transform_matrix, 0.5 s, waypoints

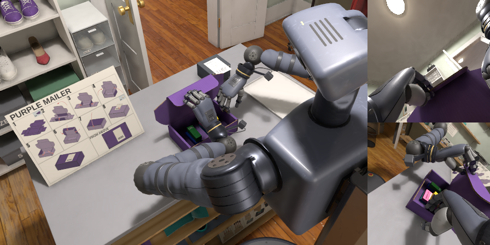R 516 -116 84, 1 2 -100, -9 100 2, 33, tips 15 23 124, 21 71 126, 4 71 125, -13 71 122, -28 73 109. L 548 41 207, 99 9 -10, -10 -1 -100, 0, tips 15 -40 124, 22 -54 125, 4 -54 125, -13 -53 122, -28 -51 109. Base. Camera -218 448 988, 62 -29 -73, -50 -86 -8
right matrix: -0.996 -0.086 0.013 0.516 -0.086 0.996 0.020 -0.116 -0.014 0.019 -1.000 0.084; gripper: 0.033; thumb: 0.015 0.023 0.124; index: 0.021 0.071 0.126; middle: 0.004 0.071 0.125; ring: -0.013 0.071 0.122; little: -0.028 0.073 0.109
left matrix: 0.092 -0.097 0.991 0.548 -0.996 -0.006 0.092 0.041 -0.003 -0.995 -0.098 0.207; gripper: 0.000; thumb: 0.015 -0.040 0.124; index: 0.022 -0.054 0.125; middle: 0.004 -0.054 0.125; ring: -0.013 -0.053 0.122; little: -0.028 -0.051 0.109
base: 0.000 0.000 0.000

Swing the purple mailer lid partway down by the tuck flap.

right matrix: -0.997 -0.078 -0.004 0.515 -0.078 0.997 -0.005 -0.117 0.004 -0.005 -1.000 0.073; gripper: 0.037; thumb: 0.015 0.024 0.124; index: 0.021 0.071 0.125; middle: 0.004 0.080 0.128; little: -0.028 0.074 0.109
left matrix: 0.091 -0.070 0.993 0.556 -0.996 -0.009 0.091 0.042 0.002 -0.998 -0.070 0.192; thumb: 0.017 -0.057 0.118; index: 0.020 -0.045 0.122; middle: 0.005 -0.048 0.123; ring: -0.012 -0.049 0.120; little: -0.027 -0.050 0.109
base: 0.001 0.000 0.000
